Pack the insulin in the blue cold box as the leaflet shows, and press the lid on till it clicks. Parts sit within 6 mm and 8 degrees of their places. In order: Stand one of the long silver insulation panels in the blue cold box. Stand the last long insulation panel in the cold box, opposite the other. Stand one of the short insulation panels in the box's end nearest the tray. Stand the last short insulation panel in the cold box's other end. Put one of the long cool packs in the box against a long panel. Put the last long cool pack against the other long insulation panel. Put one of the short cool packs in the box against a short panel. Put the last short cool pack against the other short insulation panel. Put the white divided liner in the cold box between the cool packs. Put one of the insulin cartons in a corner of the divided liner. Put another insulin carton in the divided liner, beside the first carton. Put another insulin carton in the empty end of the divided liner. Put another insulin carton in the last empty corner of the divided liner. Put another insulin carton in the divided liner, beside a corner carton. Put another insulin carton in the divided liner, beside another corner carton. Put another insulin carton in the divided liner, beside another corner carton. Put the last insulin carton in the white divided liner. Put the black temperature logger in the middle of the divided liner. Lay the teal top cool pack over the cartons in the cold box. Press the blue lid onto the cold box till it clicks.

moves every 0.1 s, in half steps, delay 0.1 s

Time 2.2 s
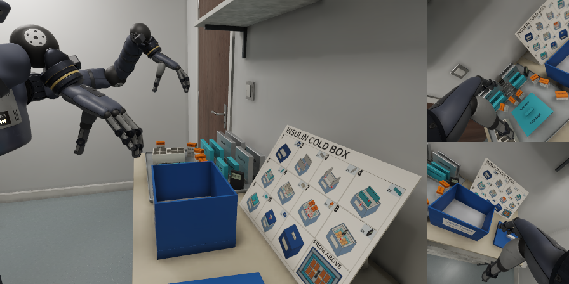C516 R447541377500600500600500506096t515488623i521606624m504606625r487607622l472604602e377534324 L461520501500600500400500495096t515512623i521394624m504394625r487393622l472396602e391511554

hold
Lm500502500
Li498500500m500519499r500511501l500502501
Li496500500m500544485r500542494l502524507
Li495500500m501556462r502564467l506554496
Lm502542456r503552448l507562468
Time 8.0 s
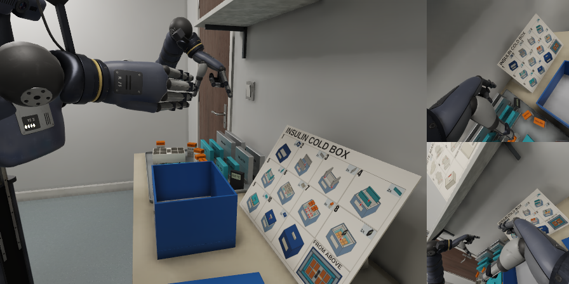C516 R476503373506502600599508494096t515488623i521606624m504606625r487607622l472604602e378530303 L500520464500600500401500514072t515512623i516395624m506456574r490460566l479461560e442511529

R556438402580536516500e489496496
R553448392582536521500e486500497
R542454392589532526500e488498497
R528456408596522529500
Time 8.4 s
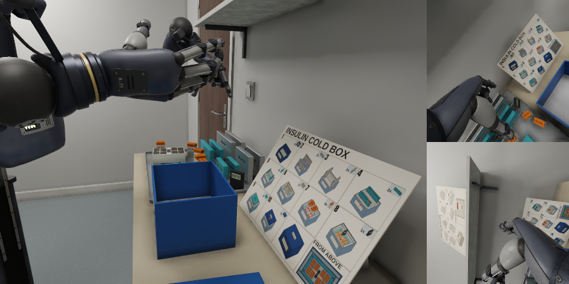C516 R489488350535448578593531480096t515488623i521606624m504606625r487607622l472604602e375529302 L500520464500600500401500514072t515512623i516395624m506456574r490460566l479461560e442512529

R515462433605510533500
R506470457615498536500
R498486478620492539500
R498506484621490541500
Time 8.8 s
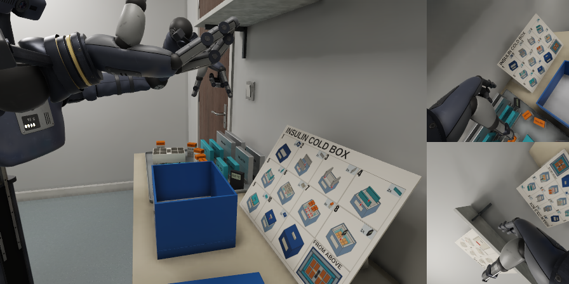C516 R493479334557420517579559515096t515488623i521606624m504606625r487607622l472604602e374528302 L500521464500600500401500514072t515512623i516395624m506456574r490460566l479461560e442511530

R504526478623494544500
R511542461620502545500
R516556448617510546500
R514564441614516543500
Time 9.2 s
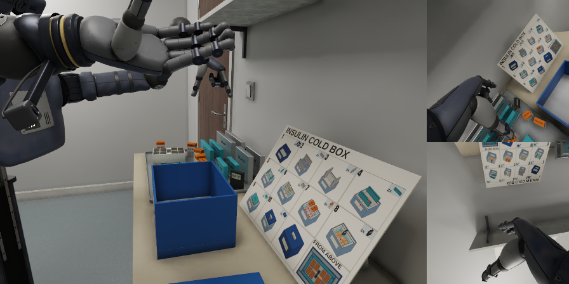C516 R495488325579457456560543567096t515488623i521606624m504606625r487607622l472604602e376527302 L500520464500600500401500514072t515512623i516395624m506456574r490460566l479461560e442511530

R509566443611522541500e523498507
R501566453607526540500e525494508
R495560468601530538500e525490508
R488554482597530538500
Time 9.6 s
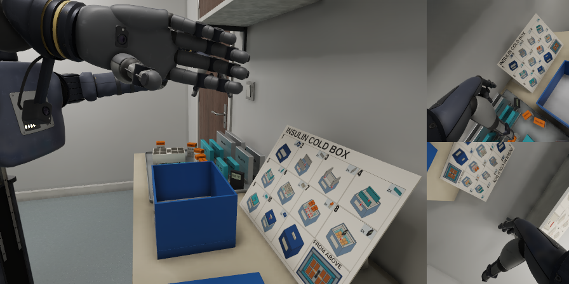C516 R496505313571531437567500575096t515488623i521606624m504606625r487607622l472604602e381527304 L500521464500600500401500514072t515512623i516395624m506456574r490460566l479461560e442512529

R482546497591528538500
R477540508584528537500
R474532516580526538500
R472524521575524538500
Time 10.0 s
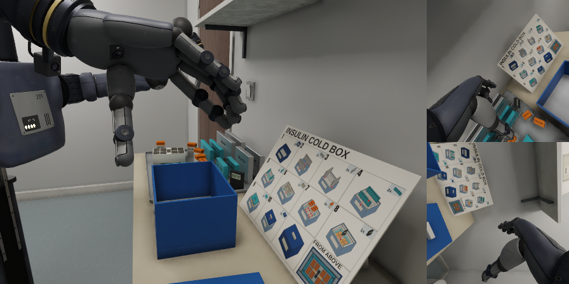C516 R491517314542583465584478549096t515488623i521606624m504606625r487607622l472604602e386525306 L500520464500600500401500514072t515512623i516395624m506456574r490460566l479461560e442512529

R472518523571522538500e520488508
R473512524564518540500e518488509
R475508520553512536500
R479506515542506529500
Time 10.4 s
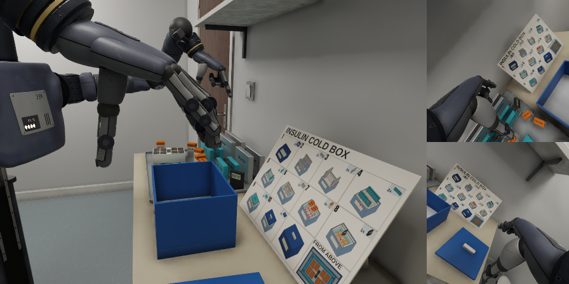C516 R484522321512599509596486526096t515488623i521606624m504606625r487607622l472604602e391523308 L500520464500600500401500514072t515512623i516395624m506456574r490460566l479461560e442512529

R484506509532502523500
R490504505523498518500
R492502503518496514500
R494502504515498510500
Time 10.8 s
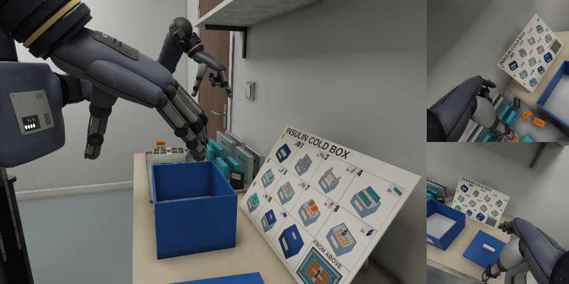C516 R480523324495595532597497523096t515488623i521606624m504606625r487607622l472604602e394523310 L500520464500600500401500514072t515512623i516395624m506456574r490460566l479461560e442512529

R495502502512498507500
R496500500507498503500
R498500499504498501500
hold
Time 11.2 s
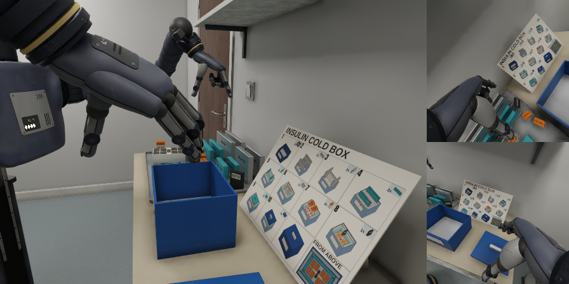C516 R479523324491592539597499524096t515488623i521606624m504606625r487607622l472604602e396523311 L500521464500600500401500514072t515512623i516395624m506456574r490460566l479461560e442512529

hold
hold
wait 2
R496498499 L501500498
hold
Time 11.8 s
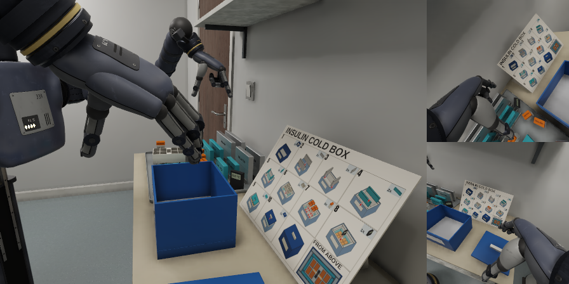C516 R479523324490591539597500525096t515488623i521606624m504606625r487607622l472604602e396523311 L500520464500600500401500514072t515512623i516395624m506456574r490460566l479461560e442512529

R498500499
L499500502
hold
L499494504t500495501i500505501
L502482511500498500500t500488501i500511501
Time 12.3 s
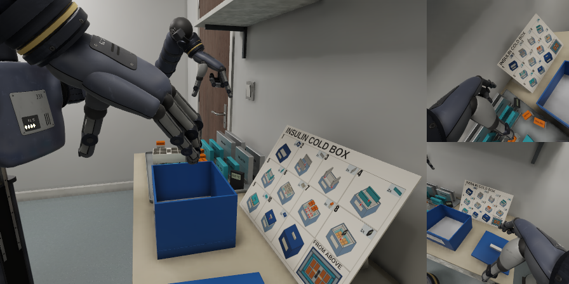C516 R478523324490591539597500525096t515488623i521606624m504606625r487607622l472604602e396523310 L500521464500600500401500514071t515512623i516395624m506456574r490460566l479461560e442511529

R499500502 L504474527501496498500i500512501
L507484552499494497500t500487500i500513500
L513500576499490497500t500487500i500513500
L516518590500488496500t500486500i500513500
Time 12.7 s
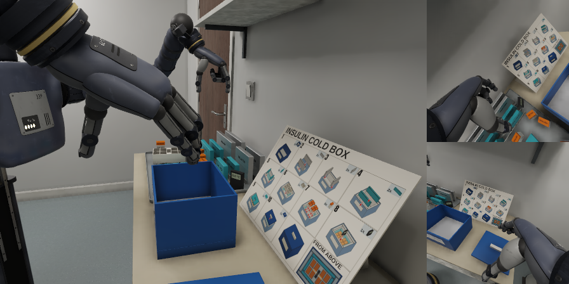C516 R478523324490591539597500525096t515488623i521606624m504606625r487607622l472604602e396523310 L502517470501600500401501511052t515499624i516408625m506456574r490460566l479461560e441510532

L517530595500488496500t500486500i500513500
L516538592500490496500t500488500i500512500
L516540590500488496500t500490500i500506500e460524553
L516542590501488496500i500504500e456520552
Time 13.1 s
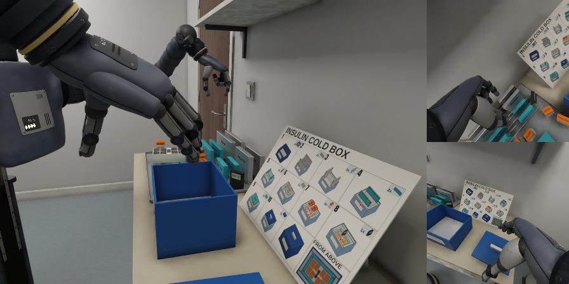C516 R478523325490591539597500525096t515488623i521606624m504606625r487607622l472604602e396523310 L505523490504600499400504502027t515483624i516425625m506456574r490460566l479461560e433516544

L516544590501488496500t500498500i500503500e459518544
L515546588500488496500t500501500i499500500
L514548589500488496500t501490498i501512498m500500499r500500498l500500498
L515550588501490496500t500498500i500502500m500500501r500499500l500500499
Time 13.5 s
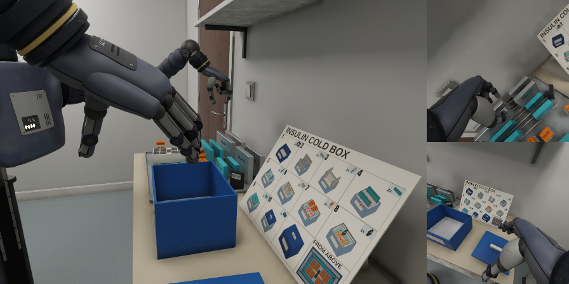C516 R478523324490591539597500525096t515488623i521606624m504606625r487607622l472604602e396523310 L509532510507600500401507493020t515478624i516429625m506457574r490460566l479461560e424521554

L516552586501490496500t501486497i502514497m500500498r500499498l500500498
L514552585501488496500t499504501i499495501m500500501r500500501l500500501
L515554583501488496500
L514560579500490496500
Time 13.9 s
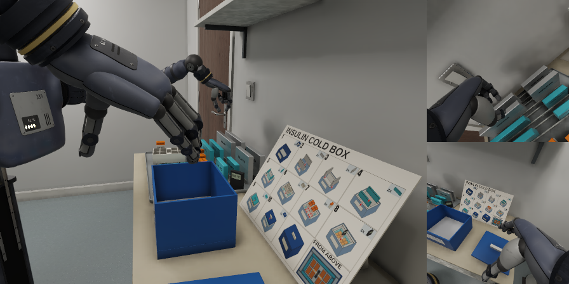C516 R478523324490591539597500525096t515488623i521606624m504606625r487607622l472604602e396523310 L512544530510600502402510485006t516469623i517438624m506457573r490459565l479461558e416525561

L513564576500490496500
L512570573501490496500e478510513
L512574563501492498500e484508509
L508572546501494498500
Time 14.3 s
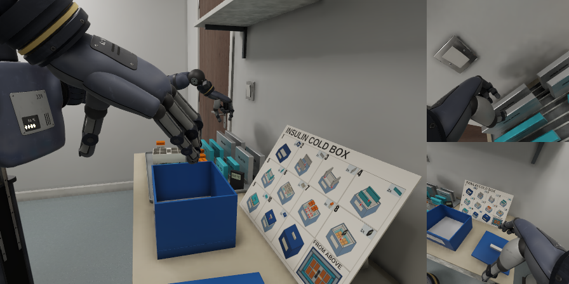C516 R478523325490591539597500525096t515488623i521606624m504606625r487607622l472604602e396523310 L515558547512599503403512477018t515476624i515430625m506457575r490460566l478461560e410528564

L505564530501496498500
L502544516
L500524504
L498510499
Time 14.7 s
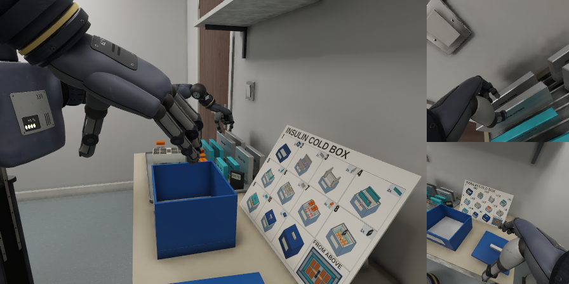C516 R478523325490591539597500525096t515488623i521606624m504606625r487607622l472604602e396523310 L517572554513599503404513474018t515476624i515430625m506457575r490460566l478461560e409530565

hold
L500498500
hold
hold
hold
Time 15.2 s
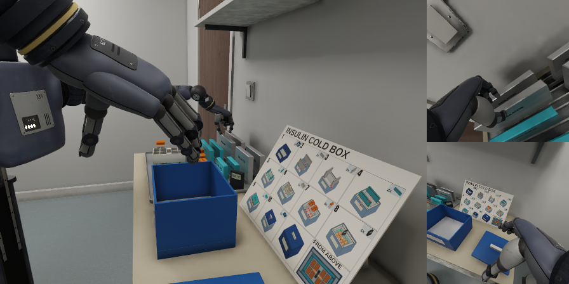C516 R478523324490591539597500525096t515488623i521606624m504606625r487607622l472604602e396523310 L517573554513599503404513474018t515476624i515430625m506457575r490460566l478461560e408531565

hold
hold
L501500498
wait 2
L500514500501498498500
L501528498t501497500i500504500
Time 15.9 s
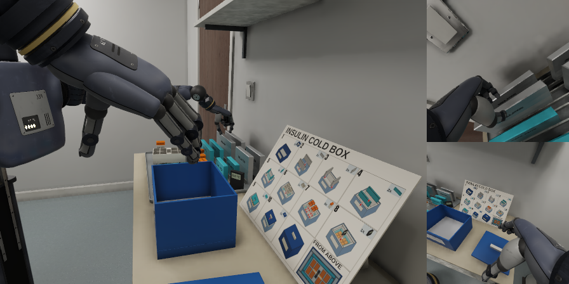C516 R478523324490591539597500525096t515488623i521606624m504606625r487607622l472604602e396523310 L517573554513599503404514474018t515476624i515430625m506457575r490460566l478461560e409531565

L501532498t501495499i500504499m500500499
L500530500t500497500i499503500
L500518500t500496499i500503499
Lt500492498i501508498m500500498r500500498l501500498
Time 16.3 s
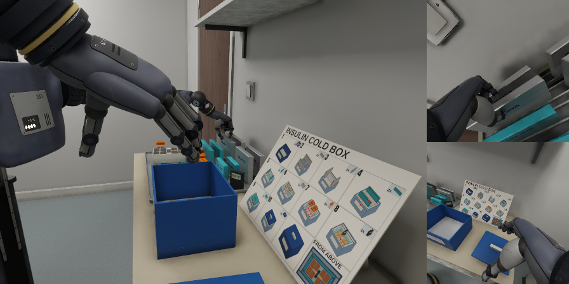C516 R478523325490591539597500525096t515488623i521606624m504606625r487607622l472604602e396523310 L517580554514599504405514473012t515473624i515433625m506457574r490460566l478461560e409532564

Lt500498500i500502500m500500501r500500499l501500500
Lt500496499i500505499m500500499r500500498l500500498
Lt501491498i501509498m500500497r500500497l500500497
L500496500t501489497i502511497l501500497
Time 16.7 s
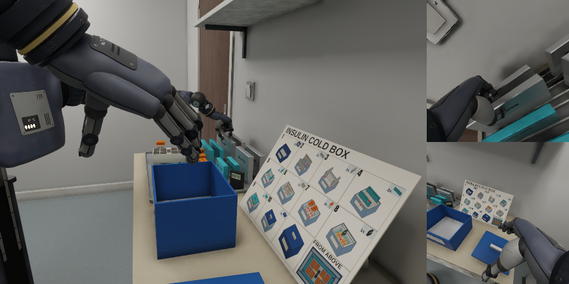C516 R478523324490591539597500525096t515488623i521606624m504606625r487607622l472604602e396523310 L517580554514599504405514473007t515469623i515437625m506457573r490460565l479461558e409533564

L501476498t501488497i502511497m500500497r500500497l501499497
L500448496m500500497r500500497l501499498
L496420488i501511497m500500497l500500498
L494402476502502501500t501488497m500500497r500499497l500500498
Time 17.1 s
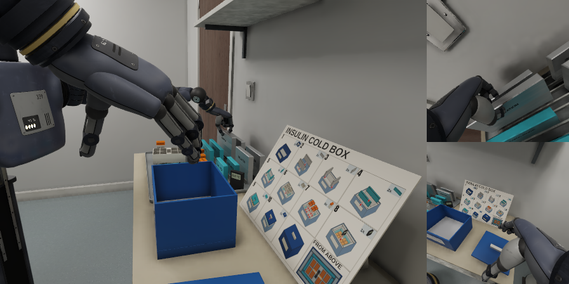C516 R478523325490591539597500525096t515488623i521606624m504606625r487607622l472604602e396523310 L517573553514599504405514473006t515468624i516438625m506457568r490460561l479460555e409532564

L493402463502504501500m500500497l500500498
L491410447500504500500e516478493
L488424431499506502500i502512496m500500497r500499498l500499498e519478490
L486436420499508502500
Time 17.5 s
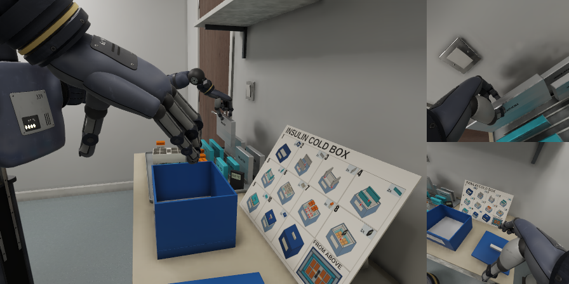C516 R478523325490591539597500525096t515488623i521606624m504606625r487607622l472604602e396523310 L515552544514599504404514476006t515468624i515438625m507457565r490459558l479460552e411527564

L484450410500508500500
L482462403500508500500m500498499r499499499l500499499
L482472398499508502500
L483478397499508502500
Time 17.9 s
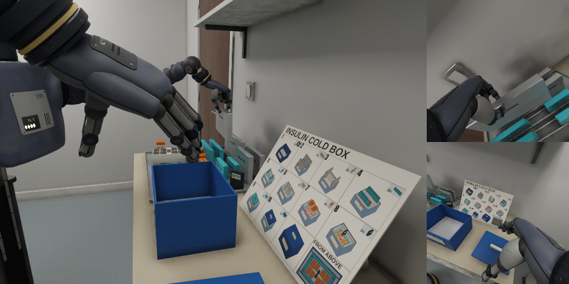C516 R478523324490591539597500525096t515488623i521606624m504606625r487607622l472604602e396523310 L512542523513599503403514482006t515468624i515438625m507456563r490458556l478459551e417525560

L481482396499508502500e538492470
L481482396499508502500e539490466
L481480396499508502500e545492457
L481480396499508502500e547490452
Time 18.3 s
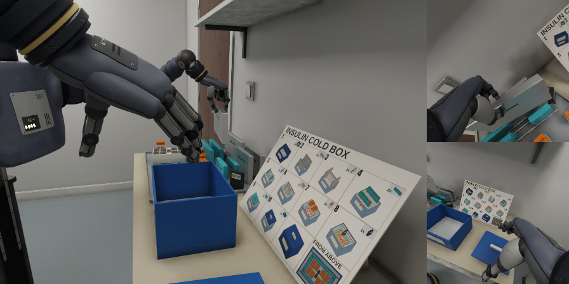C516 R478523325490591539597500525096t515488623i521606624m504606625r487607622l472604602e396523310 L508538500512599502402513488007t515468624i515438625m507455563r490458556l478458551e425523553

L483482397499508502500e546488447
L483482397500508500500e545490445
L481482396500510500500e544488438
L481482396499510502500e539484438
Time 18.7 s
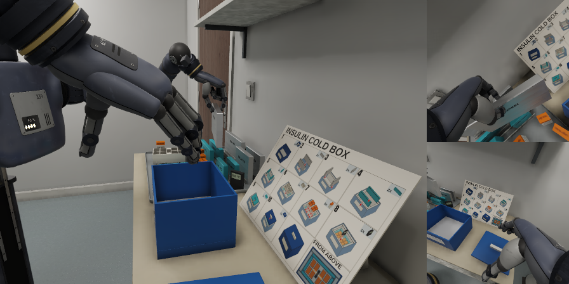C516 R478523324490591539597500525096t515488623i521606624m504606625r487607622l472604602e396523310 L504534477512599501401512494007t515468624i515438625m507455563r490458556l478458551e435521542

Re496498499 L481484396499508502500
L480486398500508500500
L481488396500508500500
R500500500 L481492396499508502500
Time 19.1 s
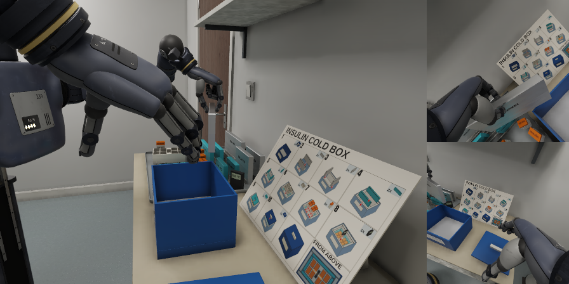C516 R478523324490591539597500525096t515488623i521606624m504606625r487607622l472604602e395522310 L500531454511599500401511501007t515468624i515438625m507455563r490458556l478458551e444517527

L483496397500508500500
L483502397500508500500
L480508398497508501500
L481516405498508499500
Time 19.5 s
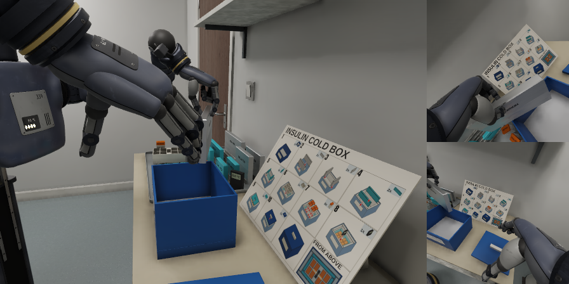C516 R478523324490591539597500525096t515488623i521606624m504606625r487607622l472604602e395522310 L496531430510599500401510507007t515468624i515438625m507455563r490458556l478458551e450515508

L485530423500508500500e506508442
L489540446e503508460
L494536472
L497526490498502499500
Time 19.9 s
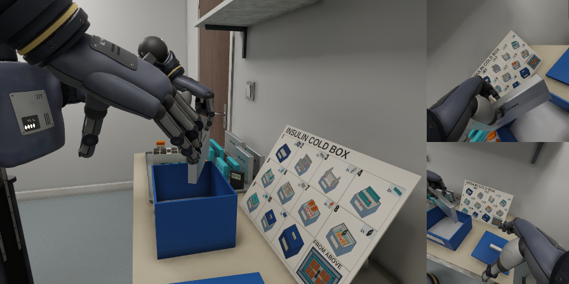C516 R478523324490591539597500525096t515488623i521606624m504606625r487607622l472604602e395522310 L493538415510600500401510511007t515468624i515438625m507455563r490458556l478458551e451517495

L498512499
hold
L500500500
hold
